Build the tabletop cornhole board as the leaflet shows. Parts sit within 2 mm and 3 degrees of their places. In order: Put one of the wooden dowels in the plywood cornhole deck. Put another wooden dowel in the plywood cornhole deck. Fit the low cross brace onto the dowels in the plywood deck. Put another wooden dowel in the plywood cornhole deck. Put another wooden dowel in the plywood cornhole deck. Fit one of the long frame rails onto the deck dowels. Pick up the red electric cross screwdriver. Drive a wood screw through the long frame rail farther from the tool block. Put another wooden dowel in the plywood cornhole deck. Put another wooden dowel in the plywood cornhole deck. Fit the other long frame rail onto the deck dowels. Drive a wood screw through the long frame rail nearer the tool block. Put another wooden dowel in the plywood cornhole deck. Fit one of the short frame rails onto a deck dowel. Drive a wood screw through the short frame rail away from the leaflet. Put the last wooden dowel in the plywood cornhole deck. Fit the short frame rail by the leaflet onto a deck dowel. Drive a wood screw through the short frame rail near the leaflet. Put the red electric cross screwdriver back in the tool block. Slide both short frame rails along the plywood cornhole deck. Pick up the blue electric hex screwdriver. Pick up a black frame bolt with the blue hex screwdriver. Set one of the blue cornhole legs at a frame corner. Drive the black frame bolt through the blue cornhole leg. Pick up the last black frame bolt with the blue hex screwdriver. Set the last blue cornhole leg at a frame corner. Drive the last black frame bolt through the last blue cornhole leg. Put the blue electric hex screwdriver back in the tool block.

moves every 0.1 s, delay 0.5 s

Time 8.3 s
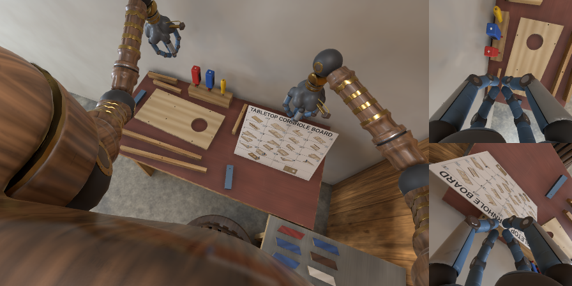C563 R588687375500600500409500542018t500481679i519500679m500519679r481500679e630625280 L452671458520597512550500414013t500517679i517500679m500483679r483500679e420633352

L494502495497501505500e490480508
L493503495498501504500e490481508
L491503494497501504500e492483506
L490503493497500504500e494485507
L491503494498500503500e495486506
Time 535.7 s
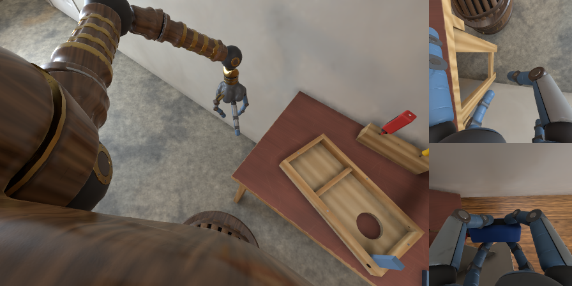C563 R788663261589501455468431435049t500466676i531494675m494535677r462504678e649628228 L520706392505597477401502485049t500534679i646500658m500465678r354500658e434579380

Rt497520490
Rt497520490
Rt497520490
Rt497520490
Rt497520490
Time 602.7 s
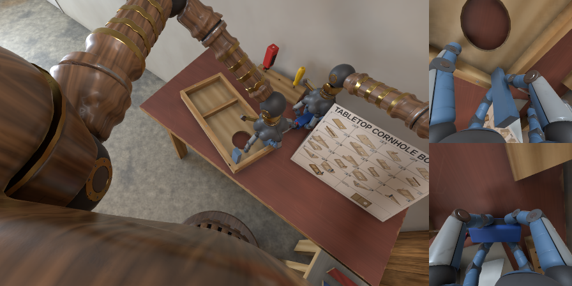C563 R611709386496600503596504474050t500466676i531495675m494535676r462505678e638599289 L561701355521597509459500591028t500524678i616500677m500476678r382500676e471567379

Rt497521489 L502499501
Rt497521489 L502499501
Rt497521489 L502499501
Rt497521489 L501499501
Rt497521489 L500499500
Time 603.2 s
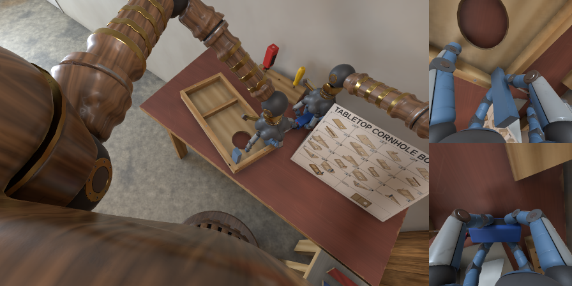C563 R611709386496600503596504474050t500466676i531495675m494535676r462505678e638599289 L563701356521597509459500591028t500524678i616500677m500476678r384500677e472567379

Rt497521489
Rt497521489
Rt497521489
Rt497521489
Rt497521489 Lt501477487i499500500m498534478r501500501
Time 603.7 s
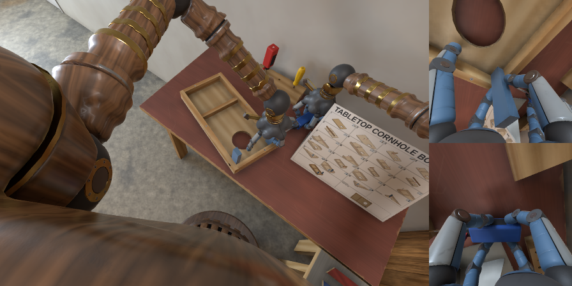C563 R611709386496600503596504474050t500466676i531495675m495535676r462505678e638599289 L564701357521597509459500591028t500524678i616500677m500476678r384500677e473567379

Rt497521489 Lt500483491m497526485r502500501
Rt497521489 Lt500487494i499500500m497520490
Rt497521489 Lt500490495m497515492
Rt497521489 Lt501492496m498512494
Rt497521489 Lt500493497m498510495
Rt497521489 Lt500494497i501500500m498508496r499500499
Rt497521489 L499500499t500496498m499505497
Rt497521489 Lt500499499m500502499r499500500
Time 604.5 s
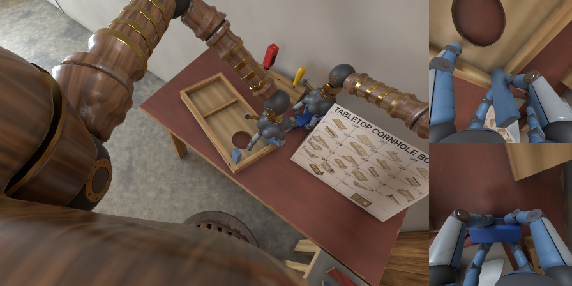C563 R611709386496600503596504474050t500466676i531495675m494535676r462505678e638599289 L564701357521597509459500591029t500525679i614500677m500476678r385500678e473567379

Rt497521489 Lt500501500i499500500m500501500r500500501
Rt497521489 Lt500501500m500499500r501500501
Rt497521489 Lt500502500m500498500
Rt497521489 Lt500502500m500498500
Rt497521489 Lt500503500m500497500
Rt497521489 Li511500495r489500495
Rt497521489 Li517500491m500498500r483500491
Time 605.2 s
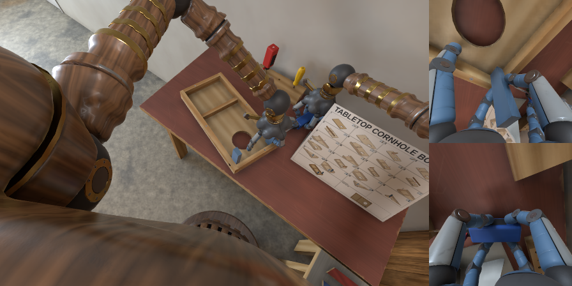C563 R611709386496600503596504474050t500466676i531495675m494535676r462505678e638599289 L564701357521597509459500591033t500526679i614500677m500474679r385500678e473567379

Rt497521489 Li522500488r483500490
Rt497521489 Li519500487r485500490
Rt497521489 Li514500489r486500490
Rt497521489 Li506500495r487500490
Rt497521489 Li507500494
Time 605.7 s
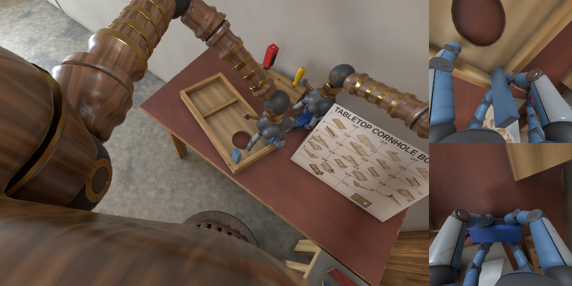C563 R611709386496600503596504474050t500466676i531495675m495535676r462505678e638599289 L564701357521597509459500591039t500530679i623500673m500471679r377500674e473567379

Rt497521489
Rt497521489 Lr498500498
Rt497521489 L498499499500498500500i503500497
Rt497521489 L497499498500495499500r497500497
Rt497521489 L496498497501492499500i503500497
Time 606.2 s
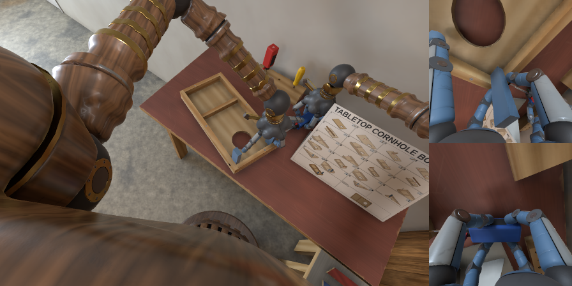C563 R611709386496600503596504474050t500466676i531495675m494535676r462505678e638599289 L564701357521597509459500591040t500530679i642500662m500470679r356500660e473567379

Rt497521489 L496498497501492499500
Rt497521489 L497499498500494499500i504500496
Rt497521489 L498500498
Rt497521489
Rt497521489 Li504500496
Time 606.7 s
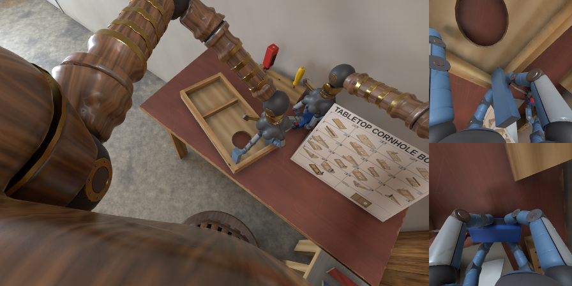C563 R611709386496600503596504474050t500466676i531495675m494535676r462505678e638599289 L563701356521597511453500588040t500530679i643500660m500470679r357500660e472568379

Rt497521489
Rt497521489
Rt497521489
Rt497521489 Lt500495500i503500497m500505500r497500497
Rt497521489
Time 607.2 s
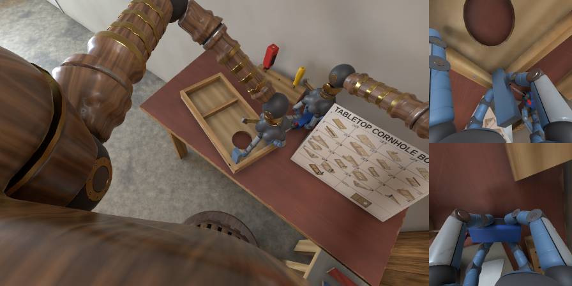C563 R611709386496600503596504474050t500466676i531495675m495535676r462505678e638599289 L563701356521597512448500585040t500530679i643500660m500470679r357500660e471570379

Rt497521489 L498499499t500495500m500505500
Rt497521489 Lt500495500m500505500r497500497
Rt497521489 Lt500498499i503500497m500504498r498500498
Rt497521489 Lt500498498i500501500m500505497r501500500
Rt497521489 L499500499t500498498i498500501r502500501
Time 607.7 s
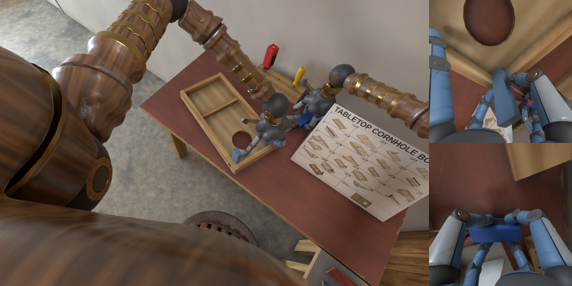C563 R611709386496600503596504474050t500466676i531495675m494535676r462505678e638599289 L563701356521597512448500586033t500526679i643500661m500473679r357500660e471570379

Rt497521489 Lt500495498i498500502m500506498r502500501
Rt497521489 Lt500493497m500508497
Rt497521489 Lt500486493i501500499m500519490r497500498
Rt497521489 Lt500477487i499500500m500533480r498500498
Rt497521489 Lt500473483i496500503m500539473r501500500
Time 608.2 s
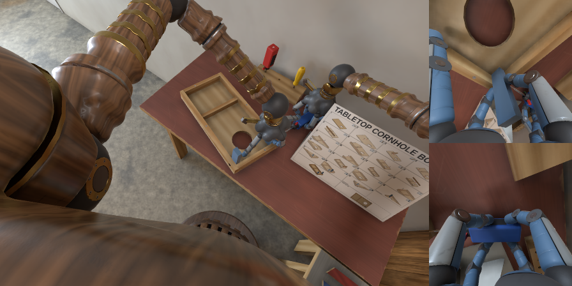C563 R611709386496600503596504474050t500466676i531495675m495535676r462505678e638599289 L562701356521597512448500586031t500525679i638500664m500475679r363500665e471570379

Rt497521489 L500499500i496500503r503500502
Rt497521489 Li498500501r502500501
Rt497521489 L500500499t500474484i499500501
Rt497521489 L499503499i499500500r499500499
Rt497521489 L499505499
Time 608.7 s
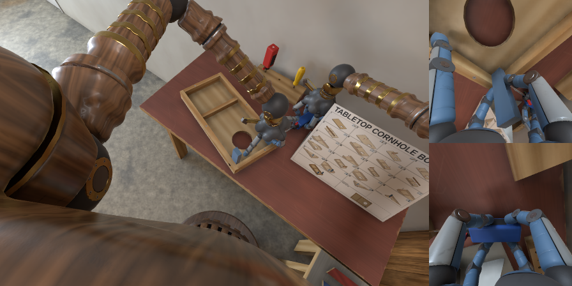C563 R611709386496600503596504474050t500466676i531495675m494535676r462505678e638599289 L562701356521597512448500586028t500523678i633500668m500476678r368500669e471570379

Rt497521489 L499508500e507505498
Rt497521489 L500511500e507507498
Rt497521489 L500511500
Rt497521489
Rt497521489
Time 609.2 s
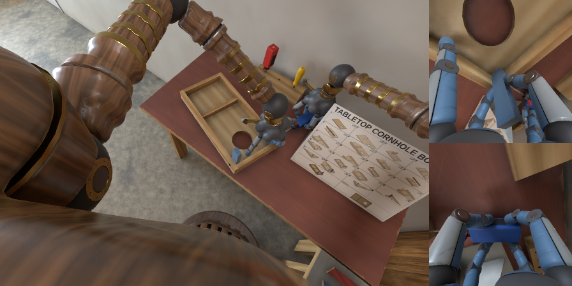C563 R611709386496600503596504474050t500466676i531495675m494535676r462505678e638599290 L563701356521597512448500586027t500523678i625500673m499476678r376500674e471570379

Rt497521489
Rt497521489
R500498500t497521489
R501498501t497521489
R500499502t497521489
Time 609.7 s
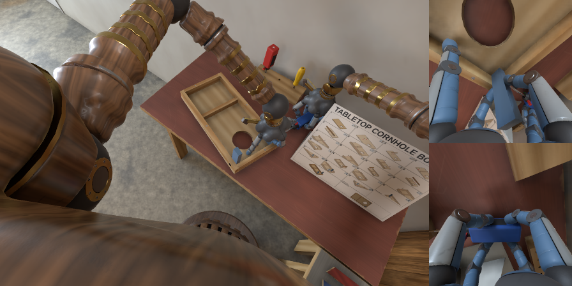C563 R612709387496600503596504474050t500466676i531495675m495535676r462505678e638600290 L564702357521597513448500586027t500523677i623500674m499476677r376500674e472570379

Rt497521489
R498498501t497521489
R499498500t497521489
Rt497521489
Rt497521489
Rt497521489
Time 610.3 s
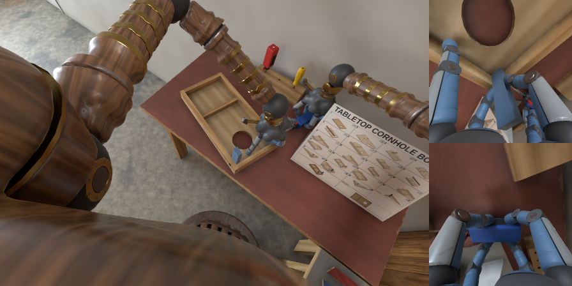C563 R612710387496600503596504474050t500466676i531495675m494535676r462505678e637600291 L564702357521597513448500586027t500523677i623500674m499476677r376500674e472570379

Rt497521489
Rt497521489
Rt497521489
R499498499t497521489
R499498498t497521489
R498498498t497521489
R498499498t497521489
R498499498t497521489
Rt497521489
Rt497521489
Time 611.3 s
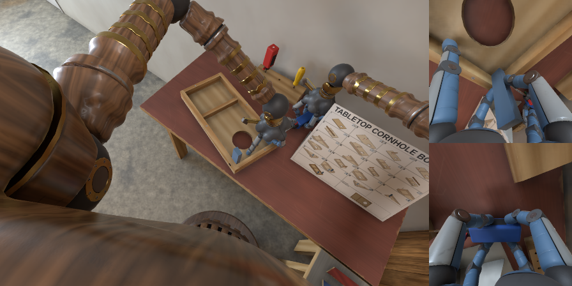C563 R612709387496600503596504474050t500466676i531495675m494535676r462505678e638600291 L564702357521597513448500586027t500523677i623500674m499476677r376500674e472570379

Rt497521489
Rt497521489
Rt497521489
R498498499t497521489
R497498499t497521489 L501511500
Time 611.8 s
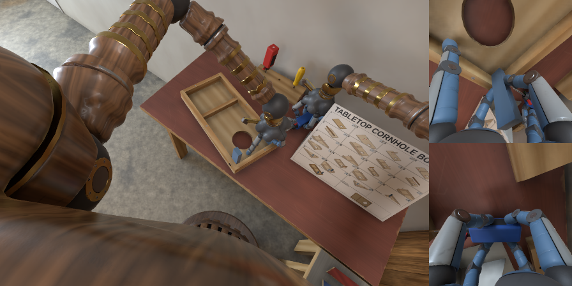C563 R611709387496600503596504474050t500466676i531495675m495535676r462505678e638600290 L564702357521597513448500586027t500523677i623500674m499476677r376500674e472570379

Rt497521489
Rt497521489m519466480
Rt497521489
R498499498t497521489
Rt497521489
Rt497521489
R497499499t497521489
Rt497521489
Rt497521489
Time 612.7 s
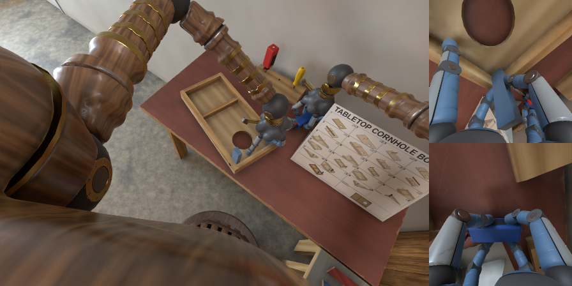C563 R611709387497600503596504474050t500466676i531495675m495535676r462505677e638600290 L564702357521597513448500586027t500523677i623500674m500476677r376500674e472570379

Rt497521489
Rt497521489
Rt497521489
Rt497521489
Rt497521489
Rt497521489
Rt497521489
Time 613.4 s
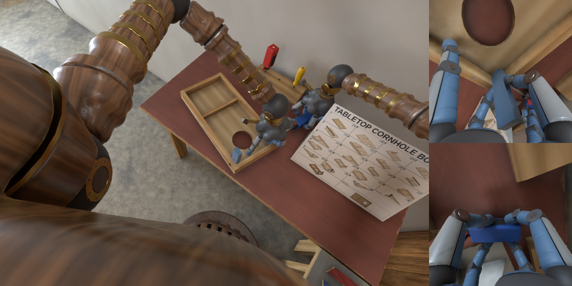C563 R611709387497600503596504474050t500466676i531495675m495535676r462505677e638600290 L564702357521597513448500586027t500523677i623500674m500476677r376500674e472570379

Rt497521489
Rt497521489
Rt497521489
Rt497521489
Rt497521489
Rt497521489
Rt497521489
Rt497521489
R498498498t497521489
R497498498t497521489
R497499498t497521489
Rt497521489
Rt497521489
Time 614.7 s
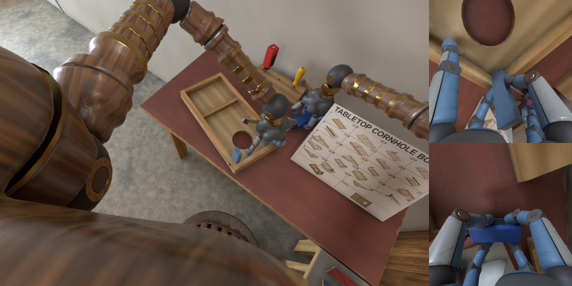C563 R610709386496600503596504474050t500466676i531495675m495535676r462505678e638600290 L564702357521597513448500586027t500523677i623500674m500476677r376500674e472570379

Rt497521489
Rt497521489
Rt497521489
Rt497521489
Rt497521489
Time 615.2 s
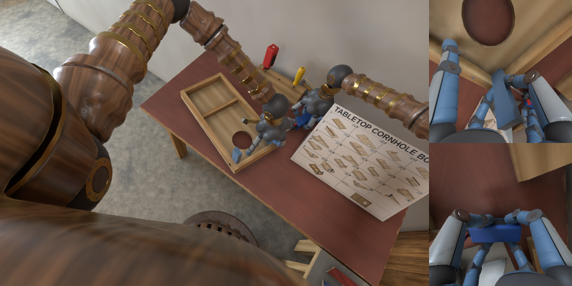C563 R610709386497600503596504474050t500466676i531495675m495535676r462505678e638600290 L564702357521597513448500586027t500523677i623500674m500476677r376500674e472570379

Rt497521489
Rt497521489
Rt497521489
Rt497521489
Rt497521489
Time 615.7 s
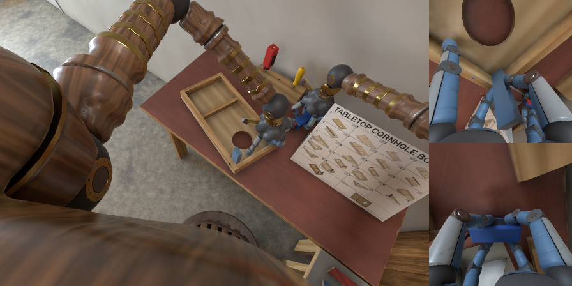C563 R610709386497600503596504474050t500466676i531495675m495535676r462505677e638600290 L564702357521597513448500586027t500523677i623500674m500476677r376500674e472570379

Rt497521489
Rt497521489
Rt497521489
Rt497521489
Rt497521489
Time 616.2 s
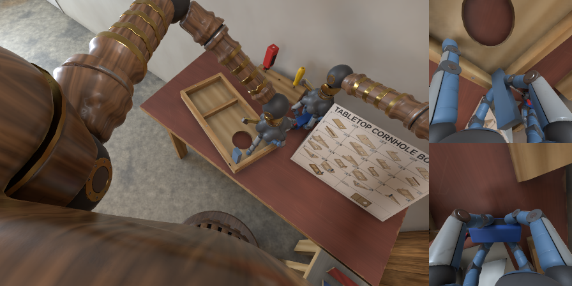C563 R610709386497600503596504474050t500466676i531495675m495535676r462505677e638600290 L564702357521597513448500586027t500523677i623500674m500476677r377500674e472570379

Rt497521489
Rt497521489
Rt497521489
Rt497521489
R497499498t497521489
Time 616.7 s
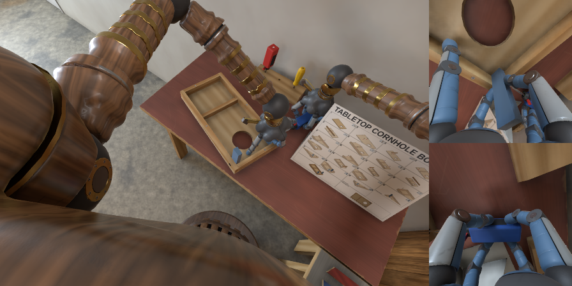C563 R610709386497600503596504474050t500466676i531495675m495535676r462505678e638600290 L564702357521597513448500586027t500523677i623500674m500476677r377500674e472570379

Rt497521489
Rt497521489
Rt497521489
Rt497521489
Rt497521489
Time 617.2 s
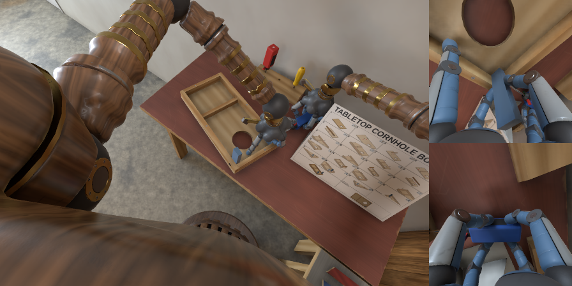C563 R610709386497600503596504474050t500466676i531495675m495535676r462505677e638600290 L564702357521597513448500586027t500523677i623500674m500476677r377500674e472570379

Rt497521489
Rt497521489
Rt497521489
Rt497521489
Rt497521489
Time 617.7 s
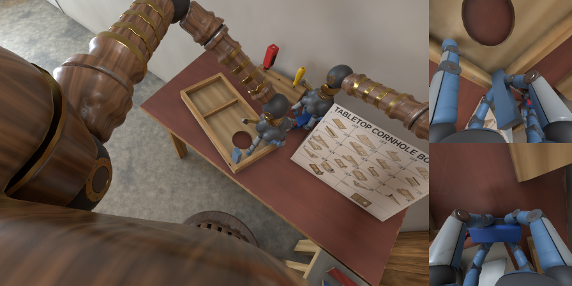C563 R610709386497600503596504474050t500466676i531495675m495535676r462505677e638600290 L564702357521597513448500586027t500523677i623500674m500476677r377500675e472570379

Rt497521489
Rt497521489
Rt497521489
Rt497521489
Rt497521489
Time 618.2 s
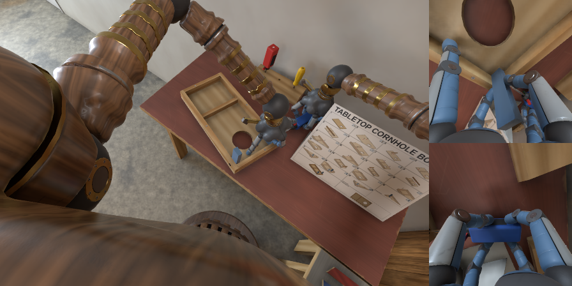C563 R610709386497600503596504474050t500466676i531495675m495535676r462505678e638600290 L564702357521597513448500586027t500523677i623500674m500476677r377500675e472570379

Rt497521489
Rt497521489
Rt497521489
Rt497521489
Rt497521489
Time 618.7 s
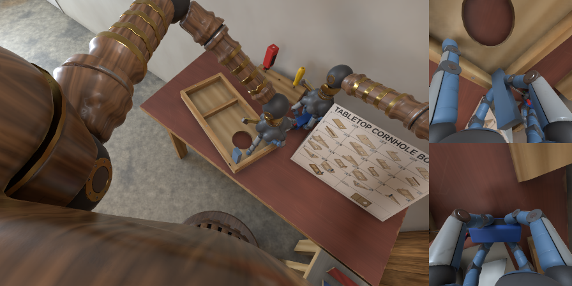C563 R610709386497600503596504474050t500466676i531495675m495535676r462505678e638600290 L564702357521597513448500586027t500523677i623500674m500476677r377500675e472570379

Rt497521489
Rt497521489
Rt497521489
Rt497521489
Rt497521489
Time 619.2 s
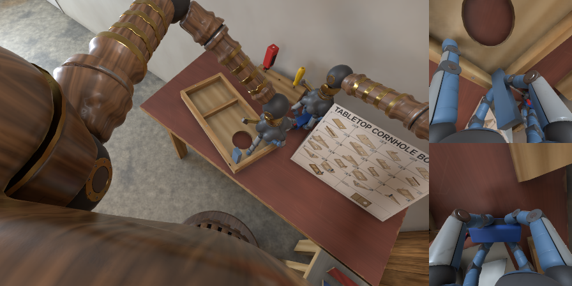C563 R610709386497600503596504474050t500466676i531495675m495535676r462505678e638600290 L564702357521597513448500586027t500523677i623500674m500476677r377500675e472570379

Rt497521489
Rt497521489
Rt497521489
Rt497521489
Rt497521489
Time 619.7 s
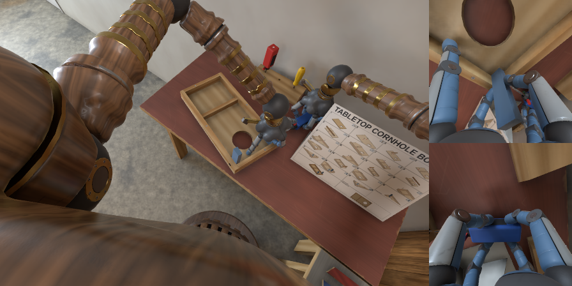C563 R610709386497600503596504474050t500466676i531495675m495535676r462505678e638600290 L564702357521597513448500586027t500523677i623500674m500476677r377500675e472570379

Rt497521489
Rt497521489
Rt497521489
R498499499t497521489
Rt497521489
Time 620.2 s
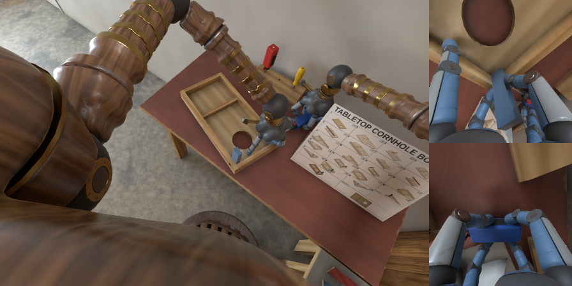C563 R610709386497600503596504474050t500466676i531495675m495535676r462505678e638600290 L564702357521597513448500586027t500523677i623500674m500476677r377500675e472570379

Rt497521489
Rt497521489
Rt497521489
Rt497521489
Rt497521489
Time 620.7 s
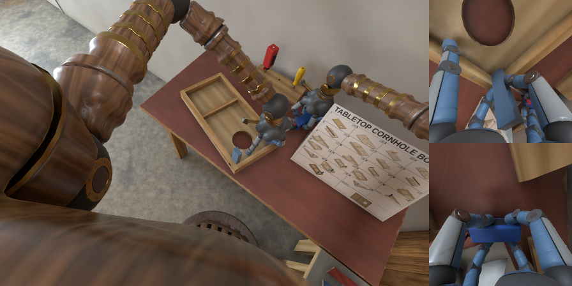C563 R610709386497600503596504474050t500466676i531495675m495535676r462505678e638600290 L564702357521597513448500586027t500523677i623500674m500476677r377500675e472570379

Rt497521489
Rt497521489
Rt497521489
Rt497521489
Rt497521489
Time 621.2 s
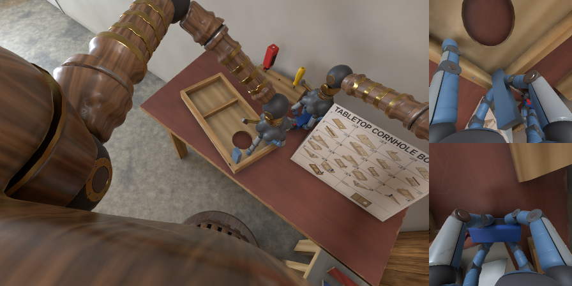C563 R610709386497600503596504474050t500466676i531495675m495535676r462505678e638600290 L564702357521597513448500586027t500523677i623500674m500476677r377500675e472570379

Rt497521489
Rt497521489
Rt497521489
Rt497521489
Rt497521489
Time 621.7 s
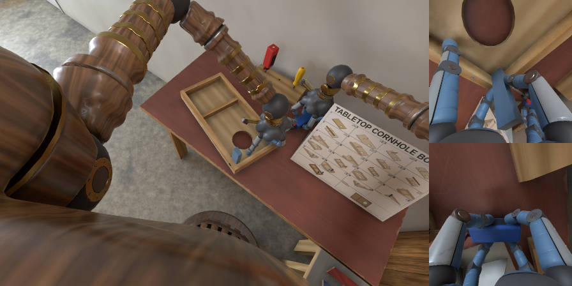C563 R610709386497600503596504474050t500466676i531495675m495535676r462505678e638600290 L564702357521597513448500586027t500523677i623500674m500476677r377500675e472570379

Rt497521489m518466479
R498499499t497521489 L501510501
R497499498t497521489 L502510501
Rt497521489
Rt497521489
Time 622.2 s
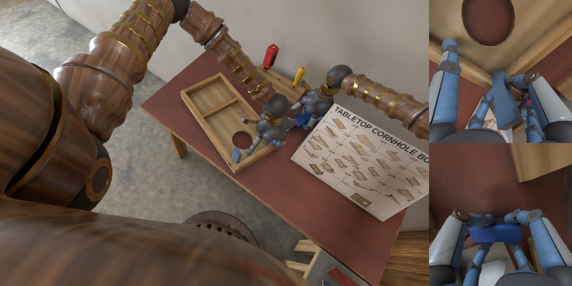C563 R610709386497600503596504474050t500466676i531495675m495535676r462505678e638600290 L564702357521597513448500586027t500523677i623500674m500476677r377500675e472570379

Rt497521489
Rt497521489
R497499498t497521489
Rt497521490
Rt497521490
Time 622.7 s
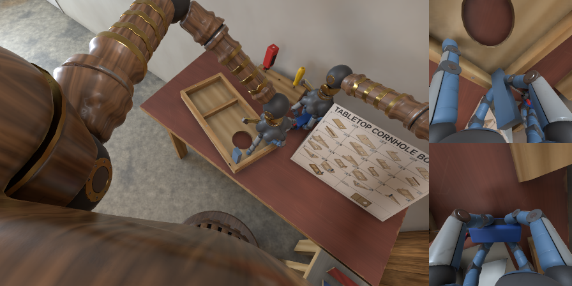C563 R610709386497600503596504474050t500466676i531495675m495535676r462505677e638600290 L564702357521597512448500586027t500523677i623500674m500476677r377500675e472570379

Rt497521489
R497499498t497521489
Rt497521489
Rt497521489
Rt497521489
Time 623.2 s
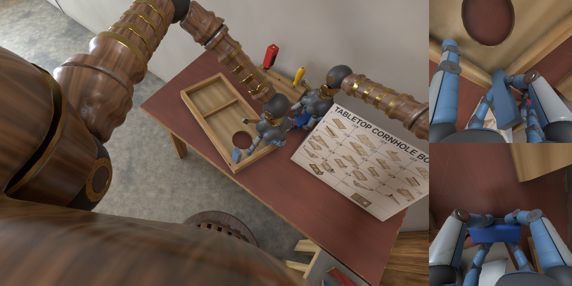C563 R609709386497600503596504474050t500466676i531495675m495535676r462505677e638600290 L564702357521597512448500585027t500523677i623500674m500476677r377500675e472570379

Rt497521489
R497499498t497521489
Rt497521489
Rt497521489
R496499498t497521489m518466480
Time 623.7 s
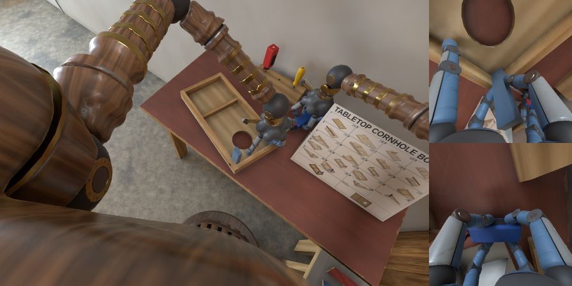C563 R609709386497600503596504474050t500466676i531495675m495535676r462505678e638600290 L564702357521597512448500585027t500523677i623500674m500476677r377500675e472570379

Rt497521489e497499504
Rt497521489
Rt497521489
Rt497521489
Rt497521489
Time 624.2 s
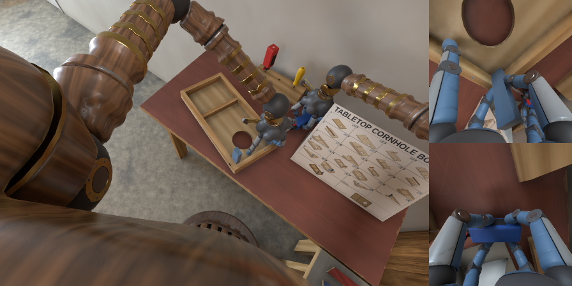C563 R609709386497600503596504474050t500466676i531495675m495535676r462505678e638600290 L564702357521597512448500585027t500523677i623500674m500476677r377500675e472570379

Rt497521489
Rt497521489
Rt497521489
Rt497521489
Rt497521489
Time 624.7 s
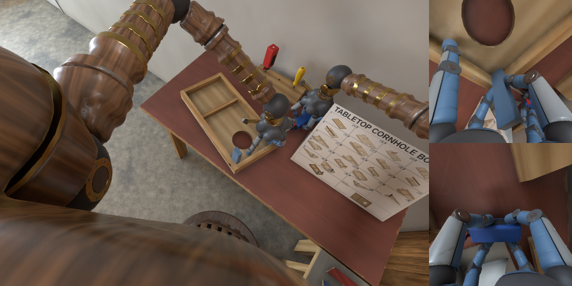C563 R609709386497600503596504474050t500466676i531495675m495535676r462505678e638599290 L564702357521597512448500585027t500523677i623500674m500476677r377500675e472570379

Rt497521489
Rt497521489
Rt497521489
Rt497521489
Rt497521489
